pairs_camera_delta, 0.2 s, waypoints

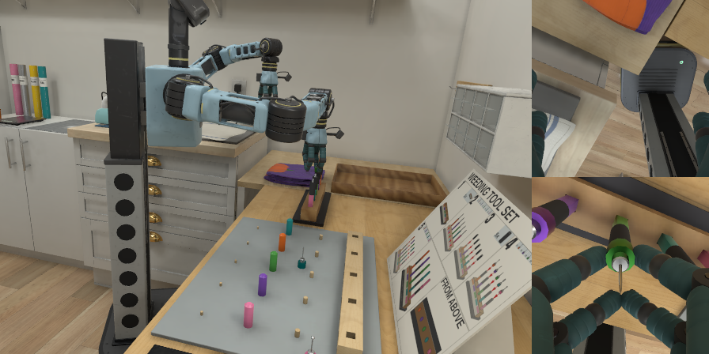R 153 -32 1230, -6 95 29, 14 30 -94, 14, tips 18 -15 130, 19 15 131, -19 7 128, -19 -6 128. L 4 -285 1493, -7 95 29, 21 30 -93, 112, tips 19 66 131, 19 -66 131, -19 -66 131, -19 66 131. Base. Camera 466, 6 -95 -29

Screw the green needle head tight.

R: position x=+0 y=+0 z=+1 rotation rx=-0.3 ry=+4.2 rz=+1.3 grip=-14 thumb thumb_x=+0 thumb_y=+0 thumb_z=+0 index index_x=+0 index_y=-1 index_z=-1 | L: position x=+0 y=+0 z=+0 rotation rx=+0.1 ry=+0.0 rz=+0.0 | base forward=+0 left=+0 turn_left=+0.0
